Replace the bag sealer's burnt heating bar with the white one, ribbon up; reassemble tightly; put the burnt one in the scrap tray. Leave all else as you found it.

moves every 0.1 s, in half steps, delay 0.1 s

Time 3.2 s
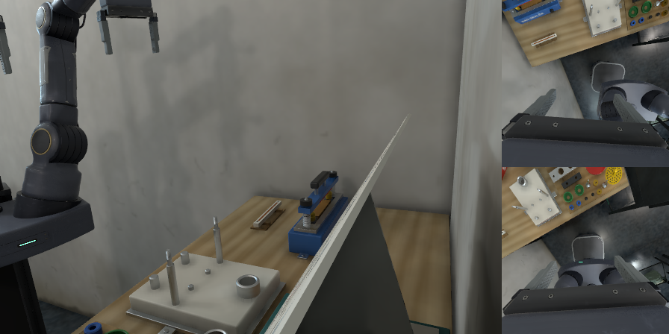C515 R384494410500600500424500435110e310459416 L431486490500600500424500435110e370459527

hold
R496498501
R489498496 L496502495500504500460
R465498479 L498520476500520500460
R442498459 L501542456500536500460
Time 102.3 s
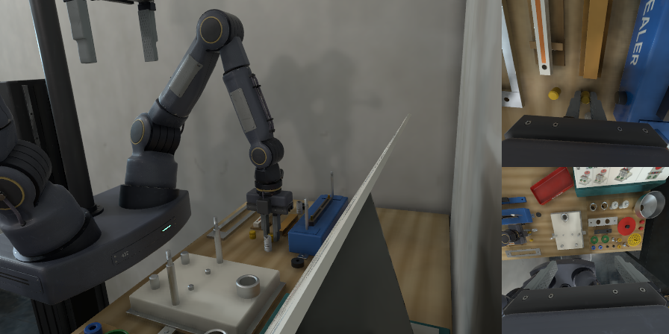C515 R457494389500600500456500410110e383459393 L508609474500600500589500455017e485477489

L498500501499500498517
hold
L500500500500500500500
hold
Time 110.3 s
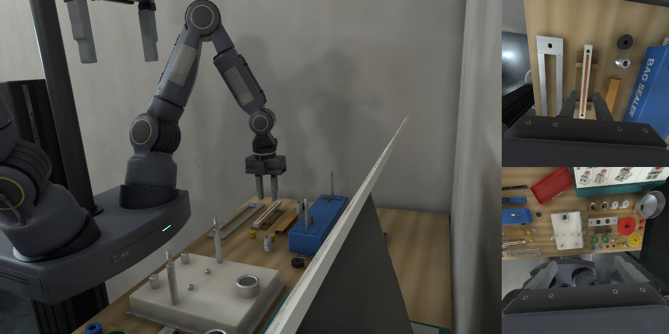C515 R457494389500600500456500410110e383459393 L508595511500600500590500457032e473467519

L497498502
hold
hold
hold
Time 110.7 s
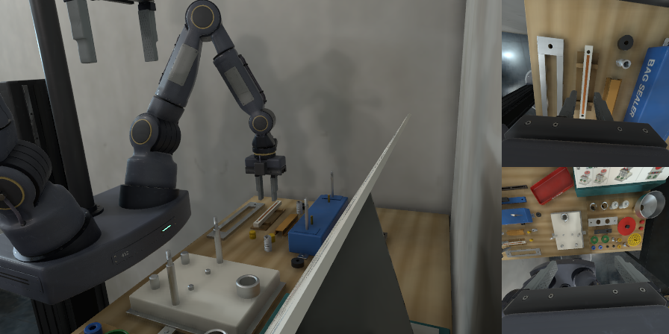C515 R457494389500600500456500410110e383459393 L508595511500600500591500457032e473467519

L498526501
L498552504
L498554504
L498538501
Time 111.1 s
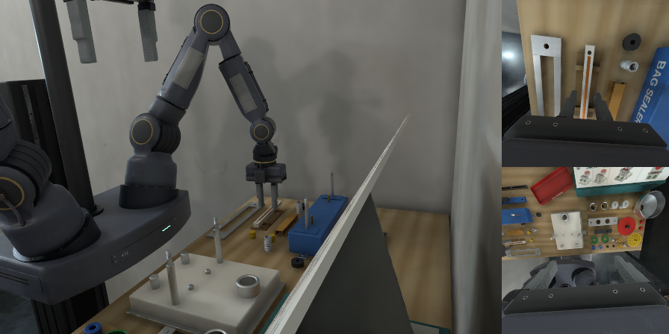C515 R457494389500600500456500410110e383459393 L508603512500600500591500458032e481471517

L497520500
L497506500
hold
hold
hold
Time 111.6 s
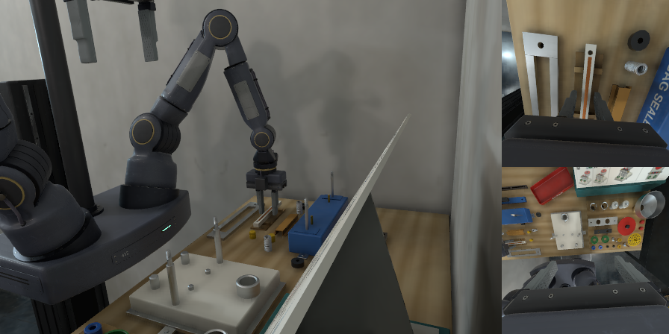C515 R457494389500600500456500410110e383459393 L508606512500600500591500457032e483473516

L498498501500500500477
hold
hold
hold
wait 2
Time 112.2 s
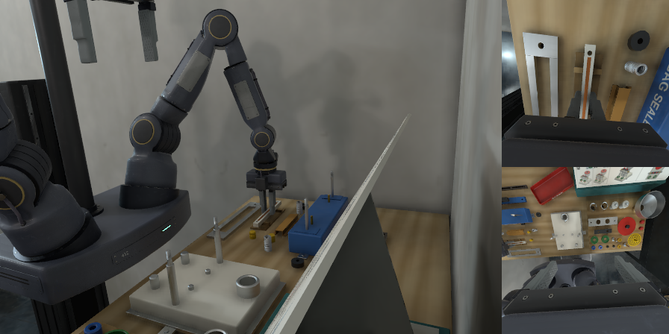C515 R457494389500600500456500410110e383459393 L508606512500600500591500457015e483473516

L497492500
L497478500
L511462491
L530452476
L549452461
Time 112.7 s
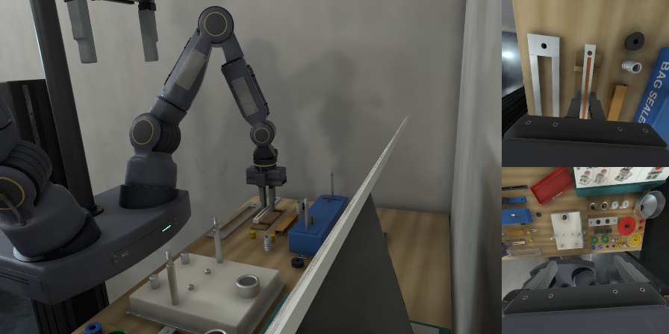C515 R457494389500600500456500410110e383459393 L510601510500600500591500458015e478470516

L563454450500502500500
L569458445
L572462443
L574466441500502500500
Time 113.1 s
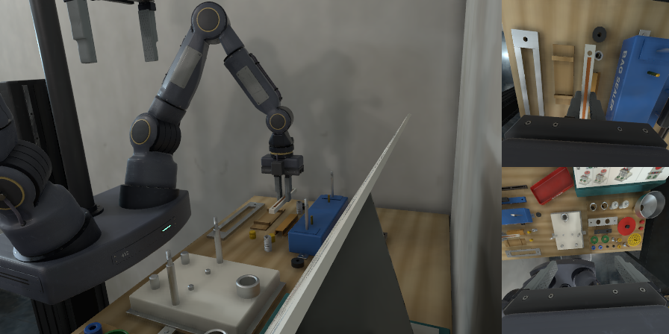C515 R457494389500600500456500410110e383459393 L521592501500600500590500457015e478469512

L574470441e527518473
L567480446500502497500e531522475
L558492454
L539504469
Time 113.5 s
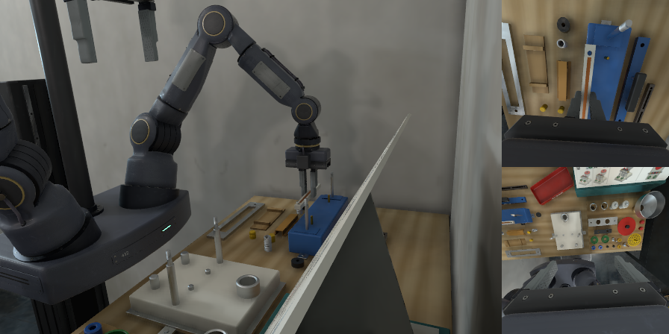C515 R457494389500600500456500410110e383459393 L537586489500600500590500456015e484473506

L516512488
L502512499
L498504501
hold
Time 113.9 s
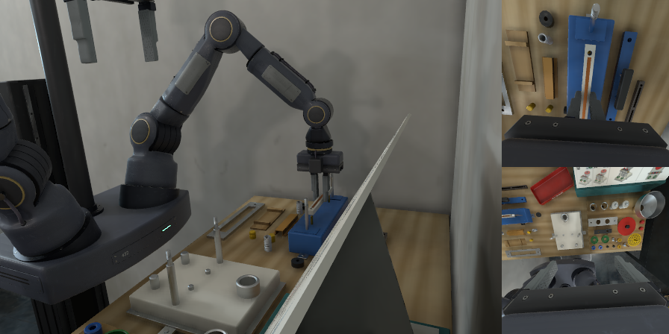C515 R457494389500600500456500410110e382459393 L543588484500600500590500455015e488476503

hold
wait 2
L498504501
L498510501500502500500
L498514501
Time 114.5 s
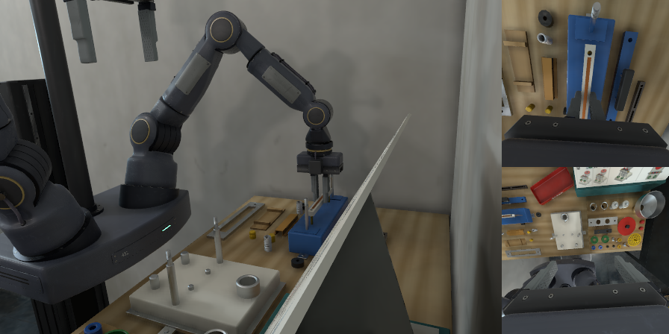C515 R457494389500600500456500410110e383459393 L543589484500600500589500455015e488477503

L498514501
L497508500
hold
hold
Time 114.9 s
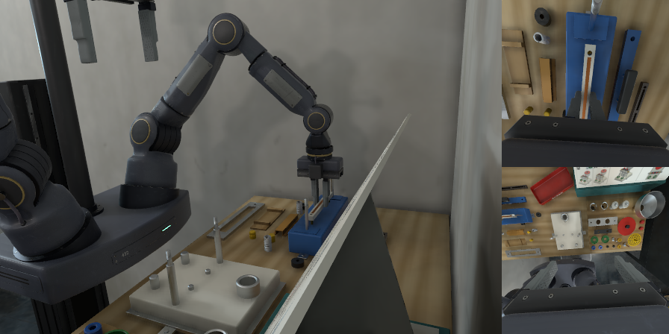C515 R457494389500600500456500410110e383459393 L543592485500600500589500455015e490478502

L498506501
L498514501
L498518501
L497516500
L497510500
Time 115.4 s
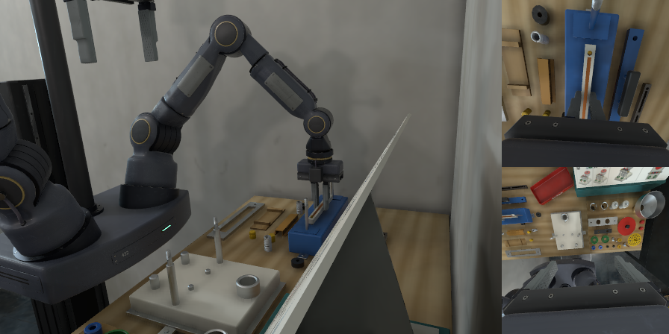C515 R457494389500600500456500410110e383459393 L543595485500600500589500455015e491479502

hold
L498500501500500500500
hold
hold
L497500500500500500517
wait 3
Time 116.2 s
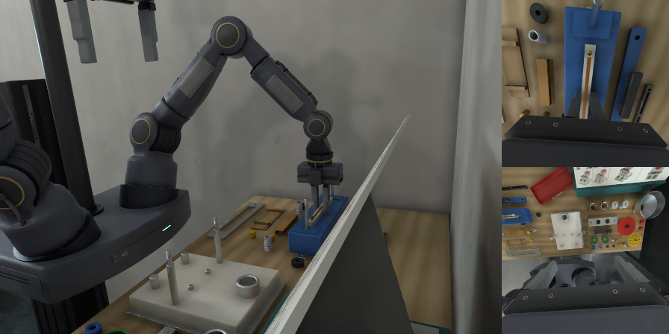C515 R457494389500600500456500410110e383459393 L543596485500600500589500455015e491480501

hold
hold
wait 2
L500490500
L500476500
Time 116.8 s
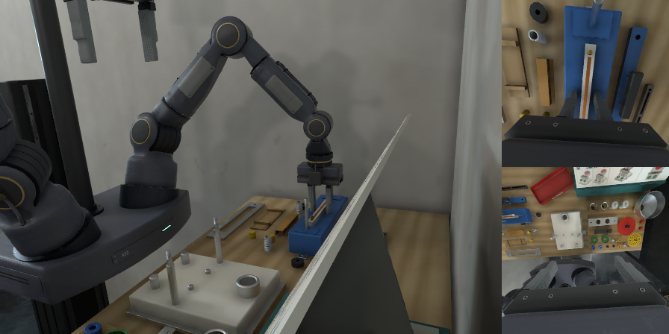C515 R457494389500600500456500410110e383459393 L543596484500600500589500455032e492480501

L482470497500500500503
L450472486
L420484477
L405500474
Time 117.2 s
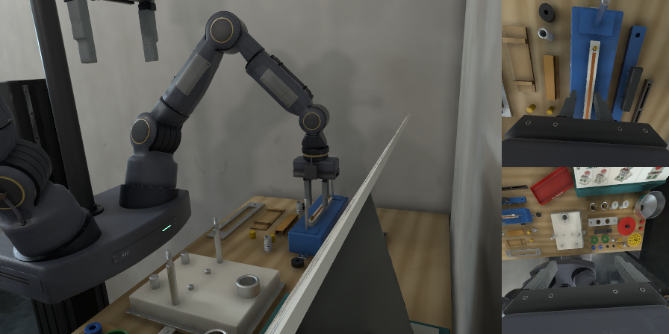C515 R457494389500600500456500410110e382459393 L538591483500600500589500455035e487476502

L397514470
L399522470
L410528474
L439528482
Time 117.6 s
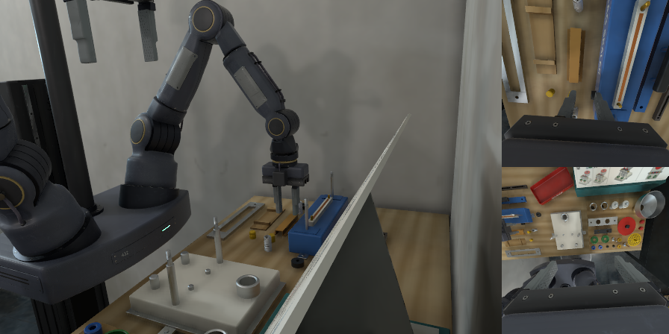C515 R457494389500600500456500410110e383459393 L517594477500600500589500455035e479470499

L466522489
L485512497
hold
hold
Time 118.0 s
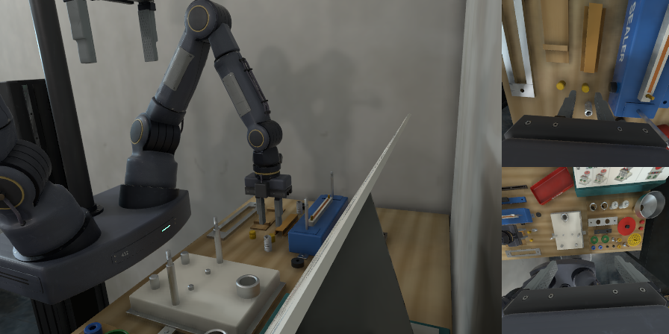C515 R457494389500600500456500410110e383459393 L508598474500600500589500455035e478470494

hold
hold
L498526501
L498552501
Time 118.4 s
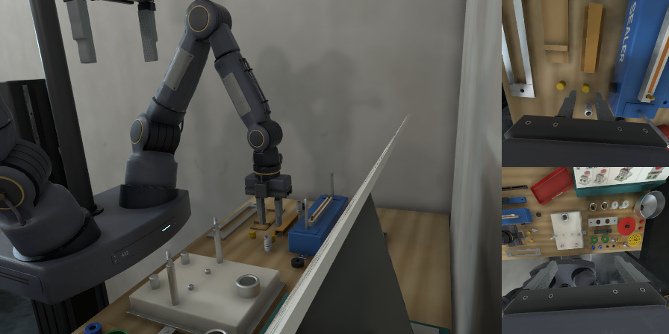C515 R457494389500600500456500410110e383459393 L508599474500600500589500455035e478470494

L500554503
L498540501
L498520501
hold
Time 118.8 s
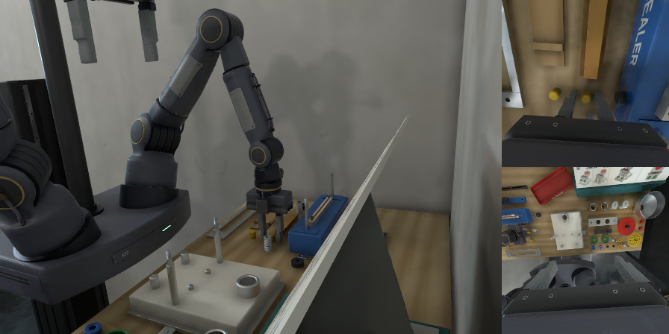C515 R457494389500600500456500410110e383459393 L508609474500600500589500455035e485477489

hold
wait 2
L497498500500498500465
hold
L498498501500500500500
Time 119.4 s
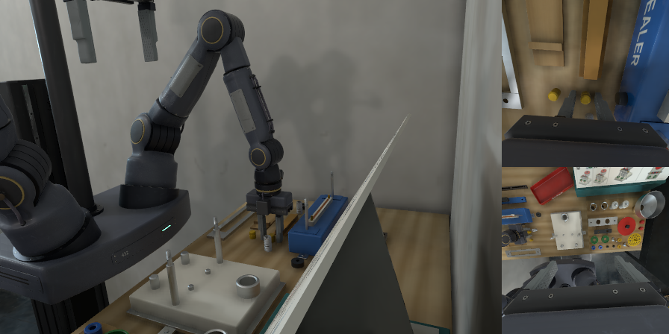C515 R457494389500600500456500410110e383459393 L508610474500600500589500455035e486477489

hold
hold
hold
hold
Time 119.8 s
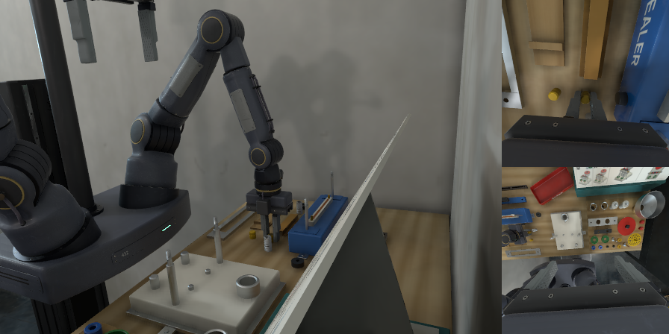C515 R457494389500600500456500410110e383459393 L508609474500600500589500455017e485477489

hold
L500492500
L500478500
L506456498
L516434495
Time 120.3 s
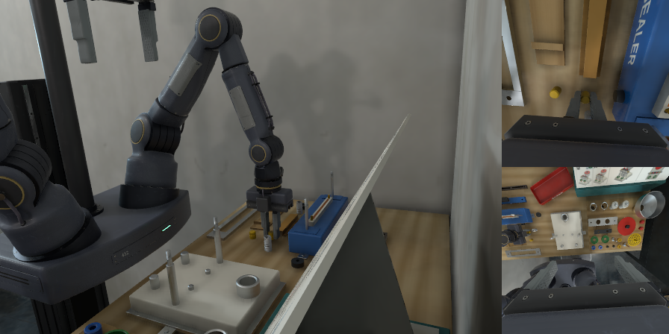C515 R457494389500600500456500410110e383459393 L509605474500600500589500455017e483474491

L535424490
L553430486
L568440482e499498518
L578450479
